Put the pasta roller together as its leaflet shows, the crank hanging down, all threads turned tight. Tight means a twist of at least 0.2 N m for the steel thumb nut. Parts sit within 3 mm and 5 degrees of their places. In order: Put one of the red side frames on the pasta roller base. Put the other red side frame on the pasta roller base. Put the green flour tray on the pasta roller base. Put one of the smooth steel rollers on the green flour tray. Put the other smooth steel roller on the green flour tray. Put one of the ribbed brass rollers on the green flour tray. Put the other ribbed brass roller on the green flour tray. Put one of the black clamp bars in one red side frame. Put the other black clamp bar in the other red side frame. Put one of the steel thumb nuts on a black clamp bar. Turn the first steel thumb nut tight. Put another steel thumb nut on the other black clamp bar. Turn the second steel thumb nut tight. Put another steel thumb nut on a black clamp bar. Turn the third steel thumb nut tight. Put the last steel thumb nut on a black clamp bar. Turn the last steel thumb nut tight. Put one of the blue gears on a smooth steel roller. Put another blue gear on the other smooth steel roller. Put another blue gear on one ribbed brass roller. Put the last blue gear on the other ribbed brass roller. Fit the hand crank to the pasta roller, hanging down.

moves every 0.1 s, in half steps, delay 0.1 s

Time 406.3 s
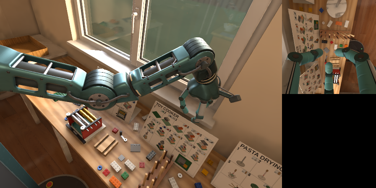C541 R563599340502600497408501461033t500475652i522513653m478512652e487569328

B547500493
B534500495
B518500497
hold
hold
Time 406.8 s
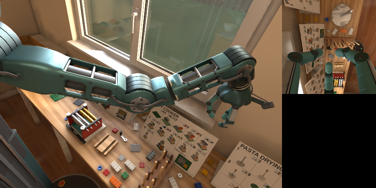C541 R581600339501600497407500463033t500475652i522513653m478512652e502569328

hold
hold
hold
hold
hold
